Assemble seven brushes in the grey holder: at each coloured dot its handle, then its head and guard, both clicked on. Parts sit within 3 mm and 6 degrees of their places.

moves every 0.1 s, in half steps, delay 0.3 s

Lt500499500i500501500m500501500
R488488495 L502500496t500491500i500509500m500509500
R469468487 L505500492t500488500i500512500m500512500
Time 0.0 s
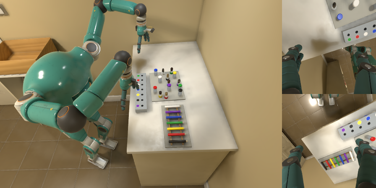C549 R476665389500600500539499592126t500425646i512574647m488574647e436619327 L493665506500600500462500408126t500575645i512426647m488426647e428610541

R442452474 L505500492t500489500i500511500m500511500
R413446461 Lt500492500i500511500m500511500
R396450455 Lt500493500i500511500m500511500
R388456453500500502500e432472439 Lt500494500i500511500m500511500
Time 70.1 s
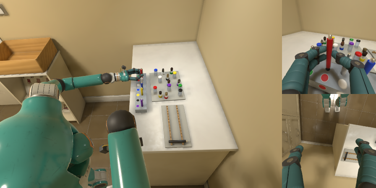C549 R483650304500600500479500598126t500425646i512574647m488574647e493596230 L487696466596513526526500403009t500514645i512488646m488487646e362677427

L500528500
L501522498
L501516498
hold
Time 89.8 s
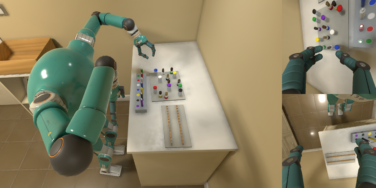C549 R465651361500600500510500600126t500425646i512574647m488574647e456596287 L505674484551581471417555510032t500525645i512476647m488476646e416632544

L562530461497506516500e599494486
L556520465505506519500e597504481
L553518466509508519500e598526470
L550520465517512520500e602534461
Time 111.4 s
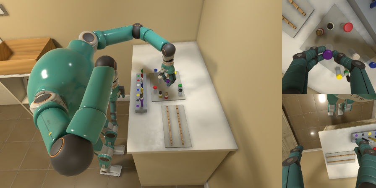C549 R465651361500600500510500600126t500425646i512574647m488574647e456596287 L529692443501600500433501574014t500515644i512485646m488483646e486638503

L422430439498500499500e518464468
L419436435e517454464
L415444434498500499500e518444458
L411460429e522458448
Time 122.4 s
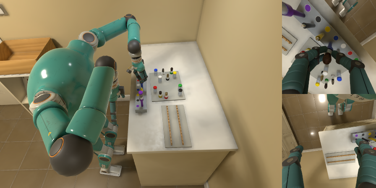C549 R465651361500600500510500600126t500425646i512574647m488574647e456596287 L488688444508600496433508574009t500514645i512488646m488487646e474630519

L500526500
L497520501
L499506502
L499494502
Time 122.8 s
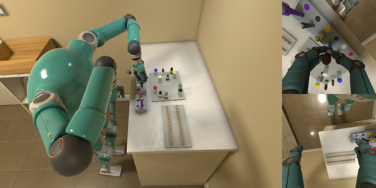C549 R465651361500600500510500600126t500425646i512574647m488574647e456596287 L488690444508600496433508574009t500513644i512488646m488487646e473630520

L499492502
Lt500486494i500510495m500514494
Lt500489495i500508496m500512495
hold
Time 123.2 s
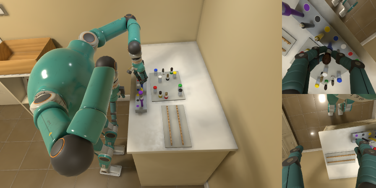C549 R466651361500600500510500600126t500425646i512574647m488574647e456596287 L488689444507600496433508574009t500513644i512488646m488487647e474630520

Li500508497
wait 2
L500502500t500492497i500506498m500509497
L501504498t500497499i500502499m500503499
Lt500501500i500499500m500499500
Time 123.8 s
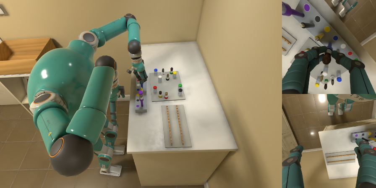C549 R465650361500600500510500600126t500425646i512574647m488574647e456596287 L488689444507600497433507574009t500514644i512487646m488487647e474630520

L500502500t500502500i500498500m500498500
Lt500503500i500497500m500497500
L500496500t500504500i500496500m500496500
L500474500t500509500i500491500m500490499
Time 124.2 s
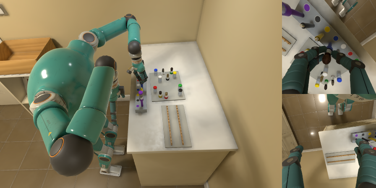C549 R465651361500600500510500600126t500425646i512574647m488574647e456596287 L488689444507600497433507574012t500515645i512486646m488485647e474630519

L501448503t500507500m500492499
L505422509
L511416520502498501500t500502501m500498500
L529454549503496503500
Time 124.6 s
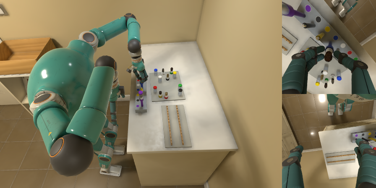C549 R465651361500600500510500600126t500425646i512574647m488574647e456596287 L488685444507600496433508574025t500522645i512480646m488479647e474629519

L547504579502496505500
L555538591502494505500
L554550588502494505500
L551556585503496503500
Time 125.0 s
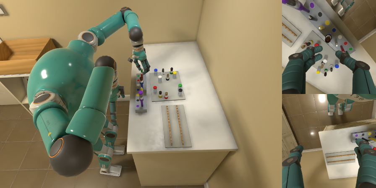C549 R465651361500600500510500600126t500425646i512574647m488574647e456596287 L493673452506600497432506573032t500525646i512476646m488476646e470620523

L549558584503496503500
L548562581503494503500
L546562576503494503500e491510507
L535554556
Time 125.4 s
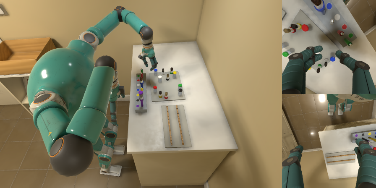C549 R465651361500600500510500600126t500425646i512574647m488574647e456596287 L504684471502600499429503570032t500525646i512476646m488476647e459621530

L524540536500498500500
L510522517
hold
hold
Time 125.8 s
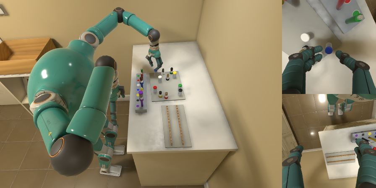C549 R466651361500600500510500600126t500425646i512574647m488574647e456596287 L512696485500600500427500568032t500525646i512476646m488476647e457624532

hold
hold
L501512498502500501500
L501524498
L501530498
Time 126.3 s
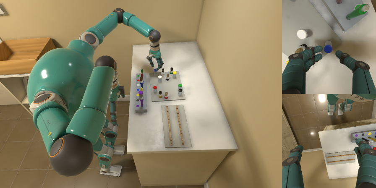C549 R465651361500600500510500600126t500425646i512574647m488574647e456596287 L513697487500600500426500568032t500525646i512476646m488476647e456625532

L501528498
L500522500
L500512500
hold
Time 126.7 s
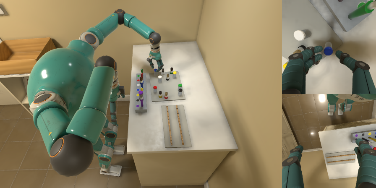C549 R465651361500600500510500600126t500425646i512574647m488574647e456596287 L513701487500600501426499568032t500525646i512476646m488476647e458627532

hold
Lt500495500i500503500m500504500
Lt500488500i500511500m500512500
Li500511500m500512500
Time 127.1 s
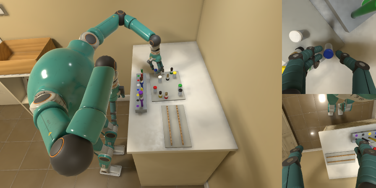C549 R465651361500600500510500600126t500425646i512574647m488574647e456596287 L513705487500600501426499568032t500525646i512476646m488476647e458628531

Lt500493498i500505499m500505499
Lt500485493i500510496m500511495
Lt500476487i500516493m500518492
L499496497t500476487i500518492m500520491
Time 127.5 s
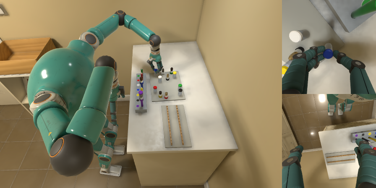C549 R465651361500600500510500600126t500425646i512574647m488574647e456596287 L513705487500600501426499568017t500517646i512483647m488483647e458628531

L493476491t500476487i500519492m500521491
L487452479t500477488
L479428463499500497500
L467416449
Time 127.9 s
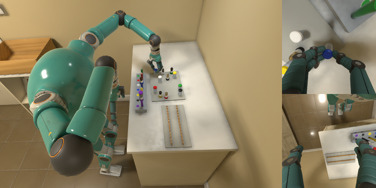C549 R465651361500600500510500600126t500425646i512574647m488574647e456596287 L513704486500600500426499568014t500515644i512484646m488483646e458628531

L464410441498500499500
L463412439498500499500
L460416435
L456420434498500499500e526478479
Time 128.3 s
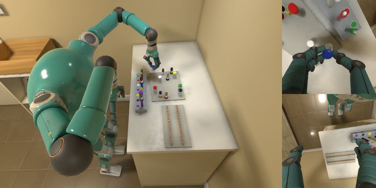C549 R465651361500600500510500600126t500425646i512574647m488574647e456596287 L507688477501600500427501568014t500515644i512484646m488483646e457623531

L456422429e532474475
L455428427498500499500e542480468
L451454421496500498500e550492458
L451482421
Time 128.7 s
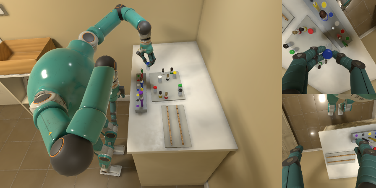C549 R465651361500600500510500600126t500425646i512574647m488574647e456596287 L499670463503600499426503568014t500515644i512484646m488483646e461618529

L466512447
L484536476
L496528494
L500510500498500499500
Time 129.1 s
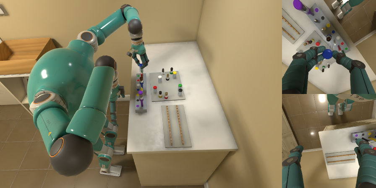C549 R465650361500600500510500600126t500425646i512574647m488574647e456596287 L489662446504600497427505568014t500515644i512484646m488483646e471615520

hold
hold
L501506498499500497500
L501512498499500493500
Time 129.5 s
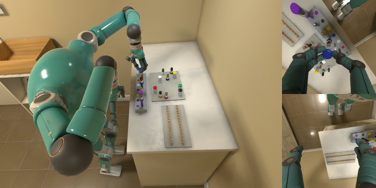C549 R465651361500600500510500600126t500425646i512574647m488574647e456596287 L488666445504600497426505568014t500515644i512484646m488483646e474618518

L500528500
L498542499
L498546499
L500544500t500478489i500520491m500522490
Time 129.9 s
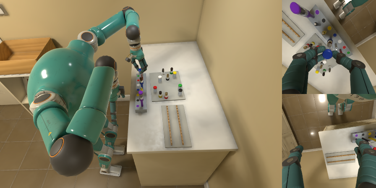C549 R465651361500600500510500600126t500425646i512574647m488574647e456596287 L488668444507600496427508568014t500515644i512484646m488483646e473618519

L500540500
L500532500
L500522500
L498520499
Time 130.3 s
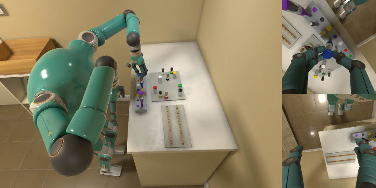C549 R465651361500600500510500600126t500425646i512574647m488574647e456596287 L488677445507600497427507568014t500515644i512484646m488483646e473623519

hold
Lt500476488i500519493m500520492
L498502504
L498490504
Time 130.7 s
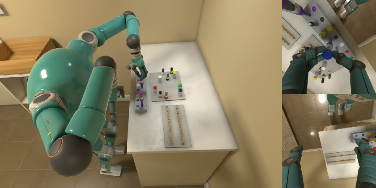C549 R465651361500600500510500600126t500425646i512574647m488574647e456596287 L488680444508600496427508568013t500515644i512484645m488484646e473625519

L501490503
hold
hold
hold
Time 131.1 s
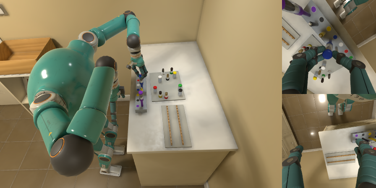C549 R466651361500600500510500600126t500425646i512574647m488574647e456596287 L488679444507600497427507568014t500514644i512484646m488483646e474625519

hold
L500502500t500482492i500515494m500516494
Lt500494498i500505499m500505499
L500502500t500501500i500499500m500499500
Lt500502500i500498500m500498500
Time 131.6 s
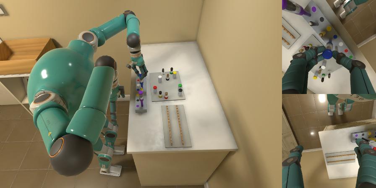C549 R465651361500600500510500600126t500425646i512574647m488574647e456596287 L488679445507600497427507568014t500515644i512484646m488483646e473624520

Lt500503500i500497500m500497500
L500496500t500503500i500496500m500496500
L500470500t500506500i500494500m500495500
L503442499500502500500i500496500m500497500
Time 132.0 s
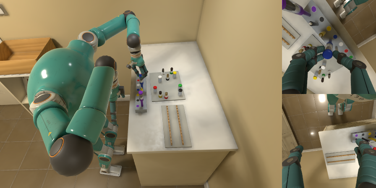C549 R465651361500600500510500600126t500425646i512574647m488574647e456596287 L488679445507600497427507568019t500517645i512482646m488481647e473625520

L516438494502512501500t500504501
L533456488501526503500
L554504481503544503500t500502500
L569550475505556504500t500501500
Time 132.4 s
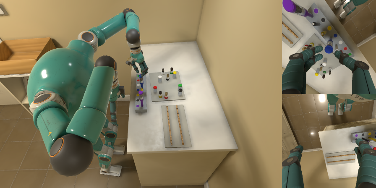C549 R465650361500600500510500600126t500425646i512574647m488574647e456596287 L488671444507600497428508569029t500523645i512477646m488476647e473621519

L573578472505560504500e536548461
L573584472504560502500
L570588473504560500500
L565588475504556500500
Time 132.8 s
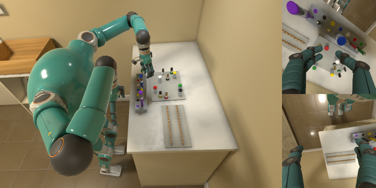C549 R465651361500600500510500600126t500425646i512574647m488574647e456596287 L501674440502600497455504589031t500525645i512477646m488476647e479624513

L552574481504544500500
L534554486503528499500
L516530494501514498500
hold
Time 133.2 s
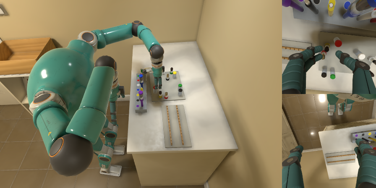C549 R465651361500600500510500600126t500425646i512574647m488574647e456596287 L515693435500600499495501600031t500525645i512477646m488476647e486635504

hold
hold
L504524502
L503550503
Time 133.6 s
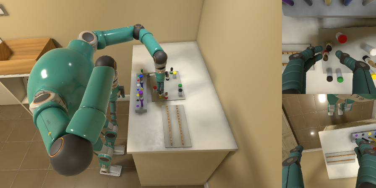C549 R465651361500600500510500600126t500425646i512574647m488574647e456596287 L518698434500600500505500600031t500525645i512477646m488476647e488639500

L501562503
L500556500
L500538500
L500516500t500496500i500504500m500505500
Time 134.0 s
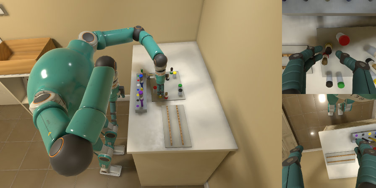C549 R465651361500600500510500600126t500425646i512574647m488574647e456596287 L519705434500600500505500600031t500525645i512477646m488476647e487641500

Lt500495500i500505500
Lt500495500m500505500
Lt500495500i500505500m500505500
Lt500495500i500505500m500505500
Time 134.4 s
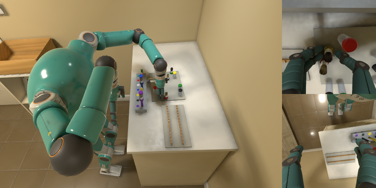C549 R465651361500600500510500600126t500425646i512574647m488574647e456596287 L519712434500600500504500600028t500523645i512478646m488478647e486646500

Lt500495500i500505500m500505500
Lt500495500i500505500m500505500
Lt500498500i500505500m500505500
Lt500497499i500502499m500503499
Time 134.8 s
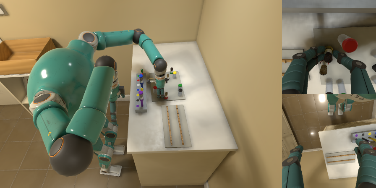C549 R465651361500600500510500600126t500425646i512574647m488574647e456596287 L519712434500600500504500600016t500517645i512484647m488484647e486646500

Lt500489495i500507497m500508496
Lt500482492i500511495m500513494
Lt500481491i500513495m500514494
L500496500500498500500i500514494m500515494
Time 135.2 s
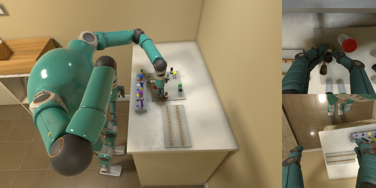C549 R465651361500600500510500600126t500425646i512574647m488574647e456596287 L519712434500600500504500600012t500516646i512487647m488486647e486646500

L496474500500494500500
L487448499500490500500
L474420500497480501500e500458515
L463402500497470501500e498448521
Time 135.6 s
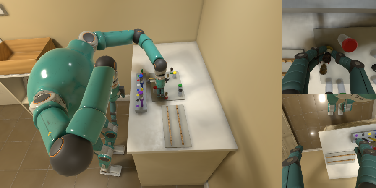C549 R465651361500600500510500600126t500425646i512574647m488574647e456596287 L518711434500600500503500600009t500513645i512487646m488487647e486645500

L454400500498464499500e494450519
L450404500498460499500e493452517
L446408499496456500500e494452515
L444414500496452500500
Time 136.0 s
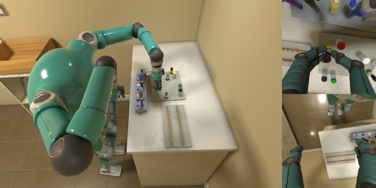C549 R465651361500600500510500600126t500425646i512574647m488574647e456596287 L512693434501600499486501599009t500513645i512487646m488487647e486637503

L437426499496448500500
L435448499497446501500
L441500496497450501500
L451548497498458499500
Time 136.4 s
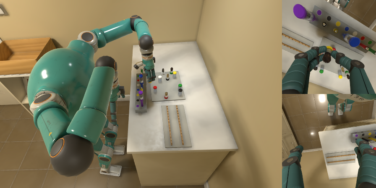C549 R466651361500600500510500600126t500425646i512574647m488574647e456596287 L500674434503600497454504589009t500513645i512487646m488487647e485627507

L470566498498476499500
L489554500497490501500
L498530499
L498510499500500500500
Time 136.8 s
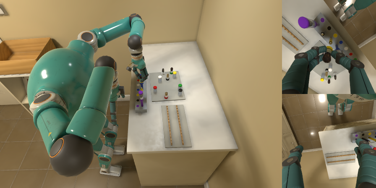C549 R465651361500600500510500600126t500425646i512574647m488574647e456596287 L488676433505600497428506569009t500513645i512487646m488487647e484625508

hold
L500500500
L502504501
L502518501498500499500
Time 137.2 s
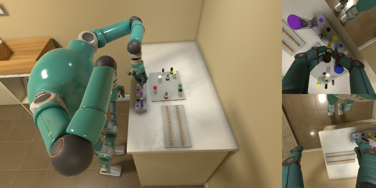C549 R465651361500600500510500600126t500425646i512574647m488574647e456596287 L488682433505600496426506567009t500513645i512487646m488487647e483630509

L502530501499500497500
L502530501499500497500
L502522501i500515493
L500514500
